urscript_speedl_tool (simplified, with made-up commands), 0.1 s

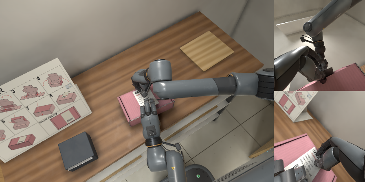R -31 768 420, 9 99 -9, -72 12 68, 13, tips 17 31 124, 25 60 124, 6 61 124, -13 40 67. L 2 750 338, -9 34 94, 17 93 -32, 27, tips 15 -22 124, 25 -66 124, 6 -65 124, -13 -40 67. Base. Camera 858, -7 88 48, 100 7 0

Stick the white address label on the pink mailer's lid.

right: speedl(in_tool([0.000, 0.000, 0.000, 0.00, 0.00, 0.00]), a=5)
right: rq_move(200)
right: set_thumb([0.000, 0.000, 0.000])
right: set_index([0.000, 0.000, 0.000])
right: set_middle([0.000, 0.000, 0.000])
right: set_ring([0.000, 0.000, 0.000])
left: speedl(in_tool([-0.016, -0.003, -0.106, 0.00, 0.00, 0.00]), a=5)
left: rq_move(224)
left: set_thumb([0.011, -0.005, -0.011])
left: set_index([0.000, 0.000, 0.000])
left: set_middle([0.000, 0.000, 0.000])
left: set_ring([0.000, 0.000, 0.000])
set_base([0.000, 0.000, 0.00])
